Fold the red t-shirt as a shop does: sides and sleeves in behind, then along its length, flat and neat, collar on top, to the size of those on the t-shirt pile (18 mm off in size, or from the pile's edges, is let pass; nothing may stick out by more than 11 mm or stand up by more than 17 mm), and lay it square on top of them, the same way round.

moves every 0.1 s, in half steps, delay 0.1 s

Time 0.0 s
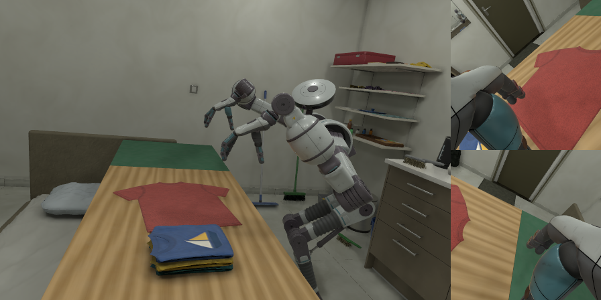C513 R499570682500600500400500502119t521486652i530630654m506630655e539537795 L526576542500600500600500498119t521513652i530370654m506370654e634598534

hold
B500501501
B500505504
B501510509
B501515513
B501519517
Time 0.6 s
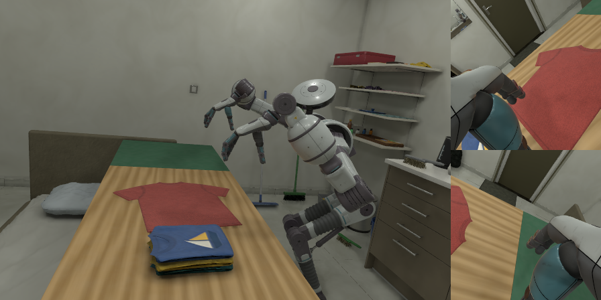C513 R499570679500600500400500501119t521486652i530630654m506630655e537537792 L527576540500600500600500500119t521513652i530370654m506370654e636598532

B501523521
B501527525
B501531528
B501534531
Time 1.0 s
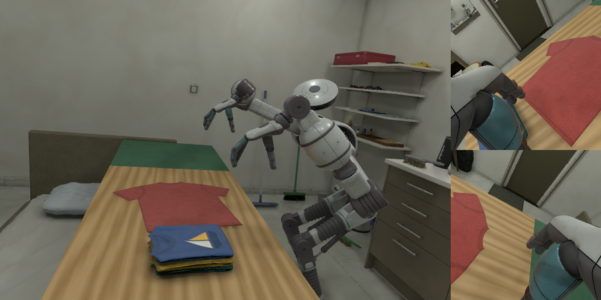C513 R500570660500600500400500495119t521486652i530630654m506630655e532537775 L537576522500600500600500505119t521513652i530370654m506370654e645598521

B501537533
B501538534
B501539535
B501540536
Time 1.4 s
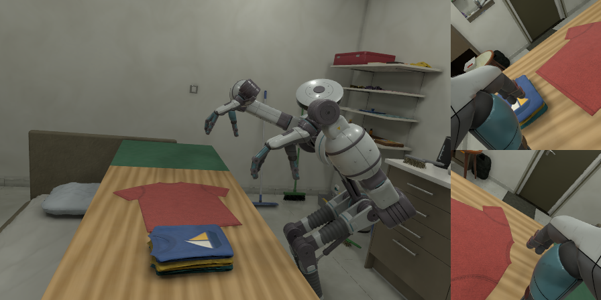C513 R504570629500600500401500486119t521486652i530630654m506630655e526537747 L553576496500600500599500514119t521513652i530370654m506370654e661598505

B501540536
B501539535
B501537534
B501535532
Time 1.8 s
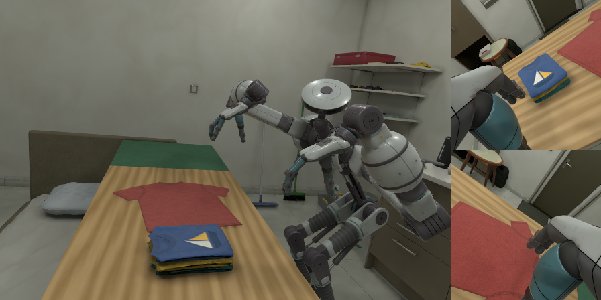C513 R512570596500600501403500476119t521486652i530630654m506630655e521537716 L575576468500600500597500525119t521513652i530370654m506370654e681598489

B501533530
B501530527
B501526524
B501522520
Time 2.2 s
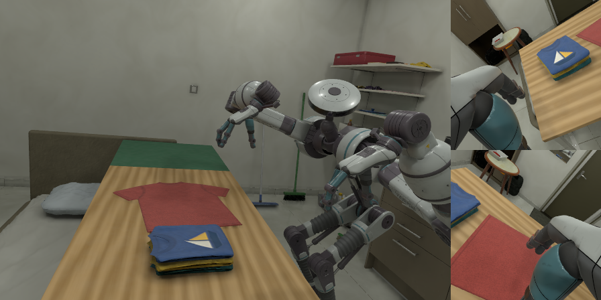C513 R522570569500600501405500468119t521486652i530630654m506630655e520537689 L595576447500600500594500533119t521513652i530370654m506370654e699598477

B501518516
B501514512
B500509508
hold
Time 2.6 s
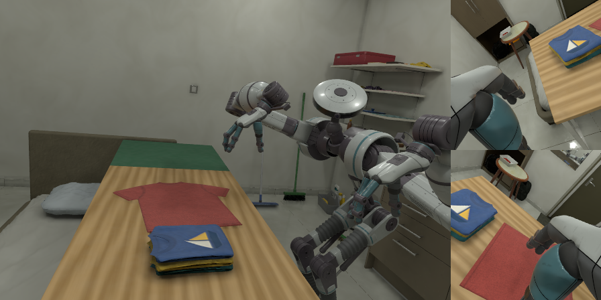C513 R528570554500600501407500463119t521486652i530630654m506630655e521537674 L607576436500600500593500537119t521513652i530370654m506370654e710598471

hold
hold
hold
hold
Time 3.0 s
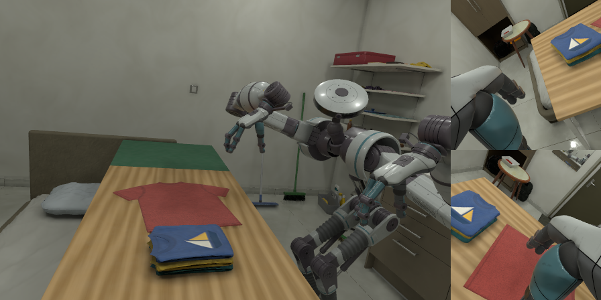C513 R529570553500600500407500463119t521486652i530630654m506630655e521537672 L609576435500600500593500538119t521513652i530370654m506370654e711598470

hold
hold
hold
hold
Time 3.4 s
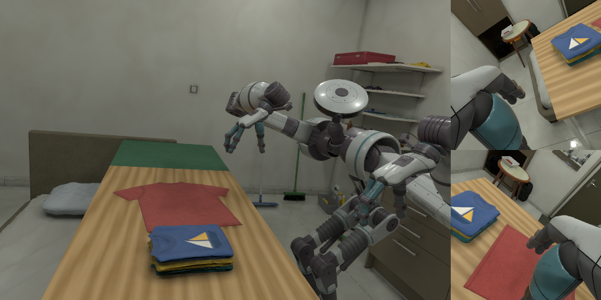C513 R529570552500600500407500463119t521486652i530630654m506630655e521537672 L609576435500600500592500538119t521513652i530370654m506370654e711598470

R499508510t500503501i500497501m500497500 L489508513t500497501i500503501m500503500
R497516520t500506501i500493501m500493500 L476514527t500494501i500507501m500507500
R493522529t500509501i500491501m500490500 L465520540t500491501i500509501m500510500
R491524533t500510500i500491500m500490500 L460520548t500490500i500509500m500511500
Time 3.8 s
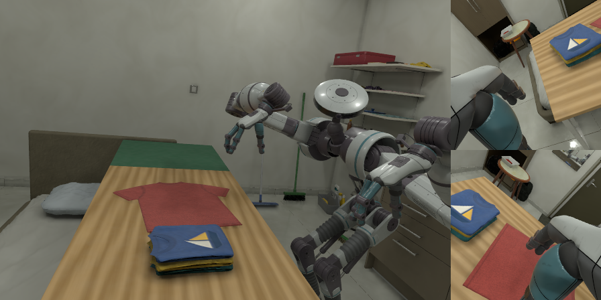C513 R529572554500600500407500463116t521490653i530625655m506627654e521538674 L607578437500600500592500538116t522510653i530375655m506373654e711598470

R491528537t500510500i500491500m500490500 L458524551t500490500i500509500m500510500
R492530539t500510500i500490500m500490500 L454526553t500490500i500510500m500510500
R491532542t500511500i500490500m500489500e496518550 L450530558t500489500i500510500m500510500
R492536546t500511500i500490500m500489500 L445530566t500489500i500510500m500511500
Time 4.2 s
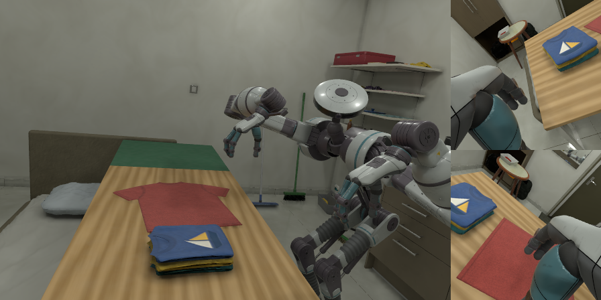C513 R527577562500600500407500463090t522503653i530612655m506613654e519542681 L598583447500600500592500538090t522497653i530388655m506387654e711597470

R489536550t500511500i500490500m500489500 L443534569t500489500i500510500m500511500
R490540552t500510500i500489500m500489500 L440534573t500490500i500511500m500511500
R488540553t500510500i500489500m500489500 L439536574t500490500i500511500m500511500
R488540553t500509500i500489500m500489500e505524557 L439534574t500491500i500511500m500511500
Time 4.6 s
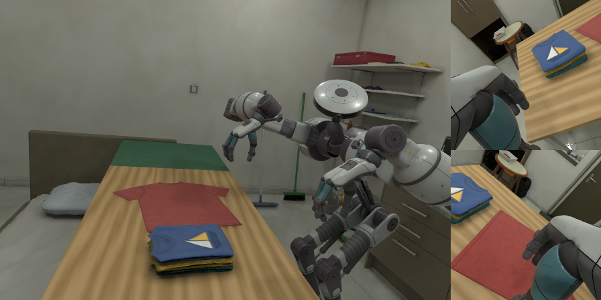C513 R525585571500600500407500463062t522516653i530599655m506599655e519547692 L586589461501600500592499538062t522483653i530401655m506401655e711588468

R490534547t500509500i500494500m500495500e506520554 L445530566t500491500i500506500m500505500
R492530543t500507500i500495500m500495500e507518544 L454526556t500493500i500506500m500505500
R494530538t500503500e506520543 L456526552t500497500
R490532540t500499500m500499500e508522546 L451530555t500501500m500501500
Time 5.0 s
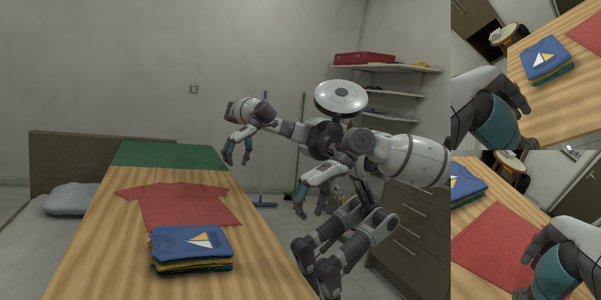C513 R523592581500600500407500463041t522527653i530589655m506589655e520552703 L575596474501600499592499538041t522473653i530412655m506411655e712556468

R489538545t500507499i500494499m500497500e511524551 L441532566t500493499i500505499m500503500
R487540554t500502500i500499500m500499500e515524558 L434534574t500498500i500500499m500501500
R488544560i500501500e518528564 L431538581
R488546560e521528569 L430540583i500497500
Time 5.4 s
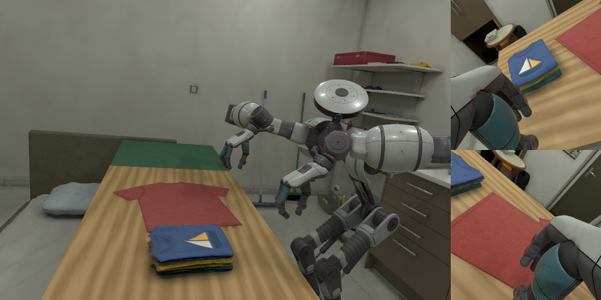C513 R521599590500600501407500463033t522532653i530584655m506586655e522557714 L563602487501600499592500538033t522468653i530417654m506414655e699531471

R487546558 L430540583
R488542555 L430538579
R489542554 L433538577
R490540552 L438534572
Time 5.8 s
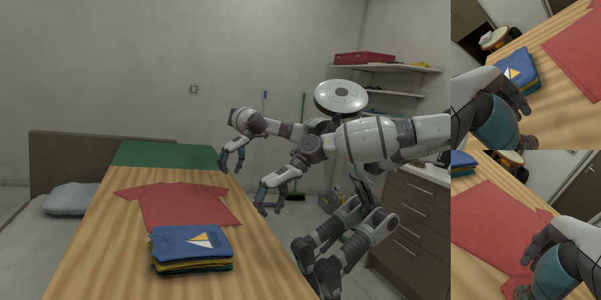C513 R518609602500600500407500463035t521530653i530586655m506586655e526563727 L549610504501600500593500538036t521470653i530414654m506414655e675516475

R489538550 L440532569
R492534546e528514553 L444530564
R492532543 L449530561e413498522
R492530539 L454526556500502500500e425528506
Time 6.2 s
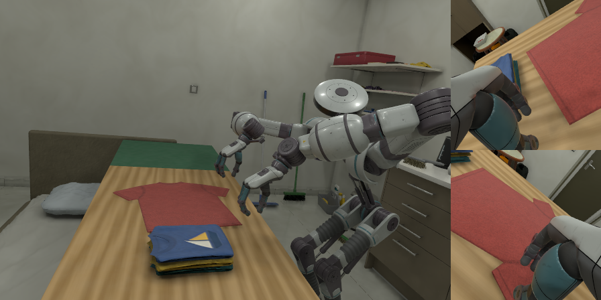C513 R516617613500600500407501463035t521530653i530586655m506586655e532567739 L537617518500600500593500538036t522470653i530414654m506414655e653511480

R493528536 L457524550e436536500
R493524532 L460522543e446544494
R493520529 L466520538501500502500e452538497
R496516521 L476514527
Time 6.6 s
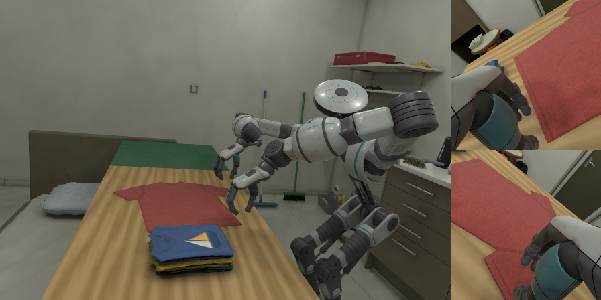C513 R515622620500600500407501463035t521530653i530586655m506586655e537570747 L528623529501600499593500537036t522470653i530414654m506414655e639516481

R499508510 L488506516
hold
hold
hold
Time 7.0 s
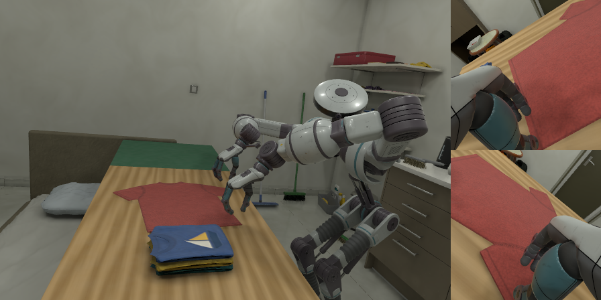C513 R514624623500600500407500463035t521530653i530586655m506586655e539571750 L524624533500600500593500537036t522470653i530414654m506414655e634519481

hold
R500510500499500503500 L497508499
R500518500 L497518499
R500528500 L497530499499500503500
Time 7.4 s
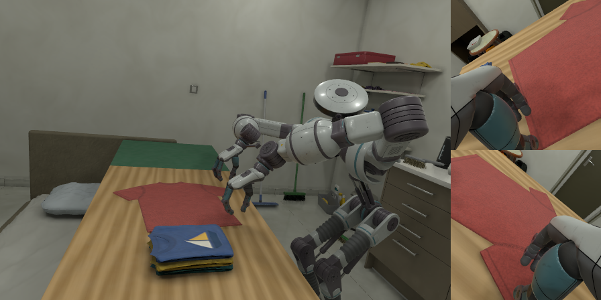C513 R514625623500600500407500463035t521530653i530586655m506586655e539571750 L524625532500600500593500537036t522470653i530414654m506414655e634519481

R498532501499500503500 L496534500e491540484
R498536501 L496536500499500503500e494552478
R500534500499500503500 L497534499499500503500e493546483
R500528500 L498530501498500504500e492530491
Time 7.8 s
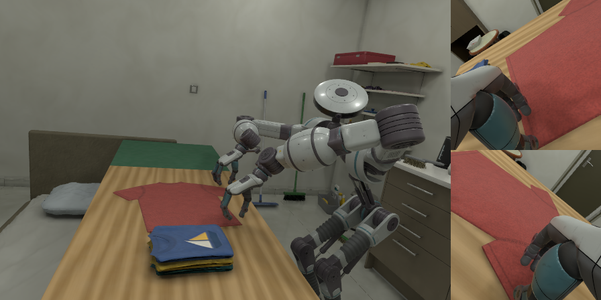C513 R514631623498600500407498463035t521530653i530586655m506586655e539574750 L523631532499600499593502537036t522470653i530414654m506414655e632526479

R501524502499500503500 L498522501
R501514502498500501500 L498514501
R500504500
L500502500
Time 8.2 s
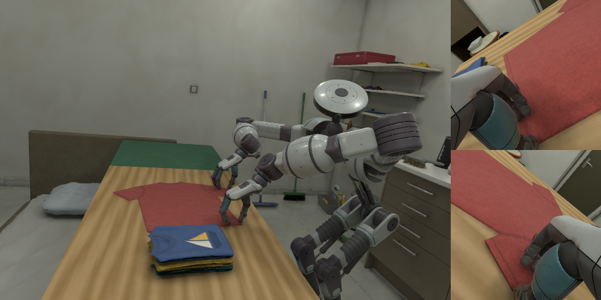C513 R514636623497600499407497463035t521530653i530586655m506586655e539577750 L523636532497600498593503537036t521470653i530414654m506414654e630531478

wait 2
R500502500 L500504500
R500504500 L500506500
R500506500 L500508500
R500506500
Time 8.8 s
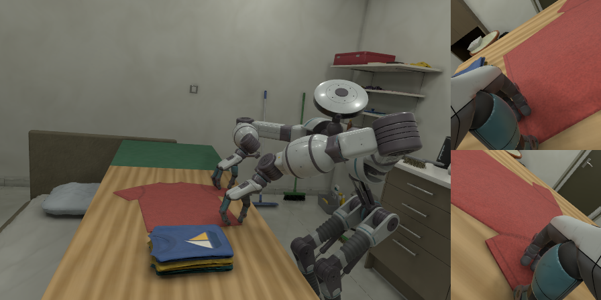C513 R514636623497600499407497463035t521530653i530586655m506586655e539577751 L523636532497600498593503537036t521470653i530414654m506414654e630531478

L500510500t500501500
Rt500499500
hold
Rt500498500 Lm499499500
hold
Lt501501500
R497504499502500496500 L499508498502500496500i500500501
R496506498502500492500t500498501 L499508498503500494500
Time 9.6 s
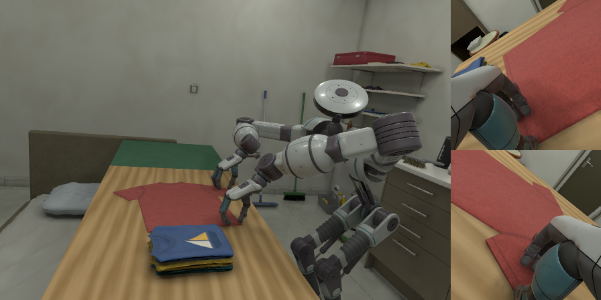C513 R514637623497600499407497463035t521531653i530586655m506586655e539577751 L523636533497600498593503537036t521470653i530414654m505414654e630531478

L499508498502500495500t501502501m501500500
R500504500501500497500t500498501 L499508498t500500501
hold
Lt500499500
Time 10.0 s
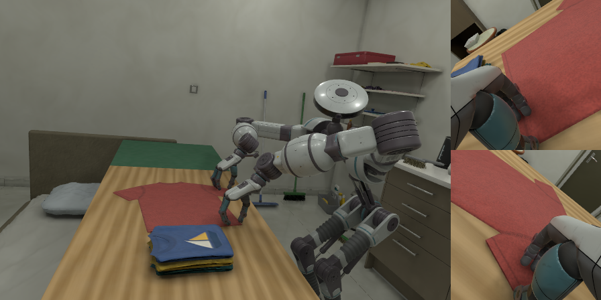C513 R514637623501600500407501463036t521529654i530586655m506586654e539577750 L523636532500600500593500537037t522471654i530414655m506414654e630530478

Rt500503500i500498500m500498500 Lt500497500i500503500m500501501
R497504499499500503500t500507500i500495500m500495500 L499508498500500500500t500494500i500506500m500504501
R495504498498500505500i500495500 L497508499499500503500t500494500m500505500
R495506498t500507499i500494500m500495500e500496500 L496508498t500494500i500506500m500506500
R495506498t500506499i500494500m500495500 L496508498t500494500i500506500m500505500
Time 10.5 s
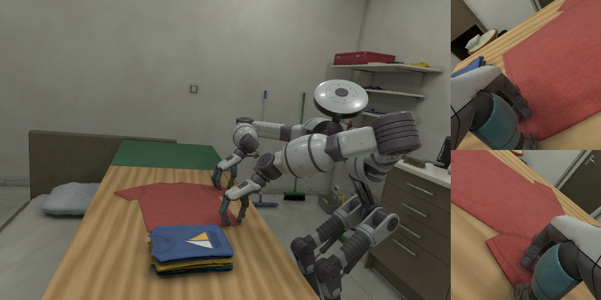C513 R513637623499600499407499463028t521534654i530583655m506582654e539577750 L522636532498600499593502537028t522466654i530418655m506417655e630530478

R492506498t501506500i500494500m500495500 L493508495t500493500i500507500m500505500
R492504498i500494500m500495500 L491508496t500493499i500507499m500505499
R492504498t500504500i500494500m500495500 Lt500492499i500507499m500505500
R492506498t500506500i500493500m500495500 L494508497t500493499i500506499m500504500
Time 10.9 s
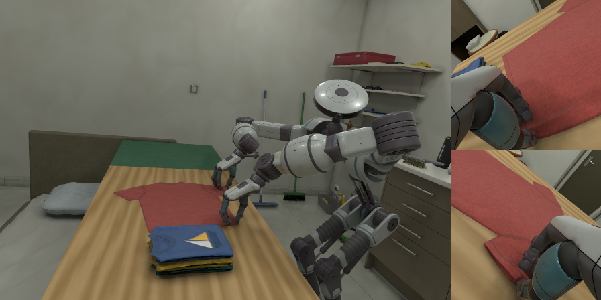C513 R513637622498600499407498463016t521540654i530576655m506576655e539576749 L521636532498600499593502537015t522461654i530426655m506424654e629530478

R492504498i500493500m500495500 L494508497i500505500m500504500
R492504498t500506500i500493500m500495500 L494506497t500495500i500504500m500505500
R492506498t500506500i500492499m500495500 L494506497t500495499i500504500
Rt500506500i500492499m500495500 L494506497t500494499i500505500m500504500
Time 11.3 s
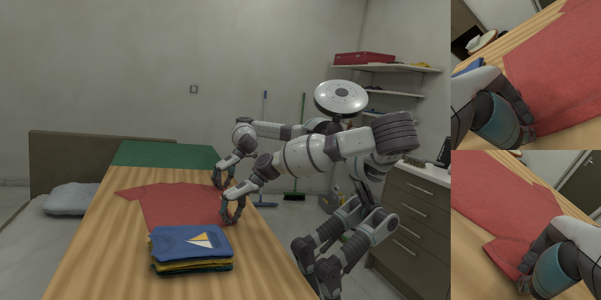C513 R511637622498600499407498463003t521545654i530568656m506570655e538576749 L520636531498600499593502537004t522455654i530432655m506430654e629530479

R496504500m500495500 Lt500493499i500505500m500505500
Rt500502499i500496499m500494500 Lt500499499i500505499
R497506499t501511497i500492498m500498499 Li500502499m500505500
Rt502525491i499484493m500495496 Lt500491498i500506498m500502499
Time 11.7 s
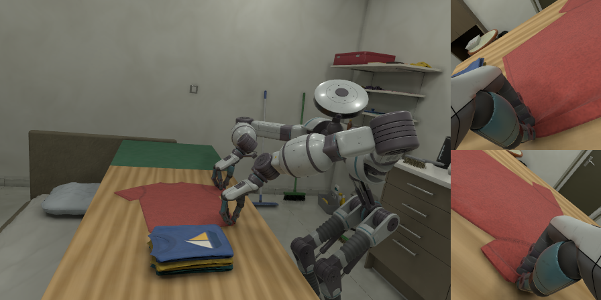C513 R511637622498600499407498463000t521546655i530564655m506563655e538576749 L520636531498600499593502537000t522455654i530436655m506435655e628530479

Rt504537484i498476489m501492494 Lt502477493i499514495m500505497
Rt505540482i498472487m501491494 Lt504466486i499522490m500508494
Rm501491495 Lt504462483i499525488m501510494
hold
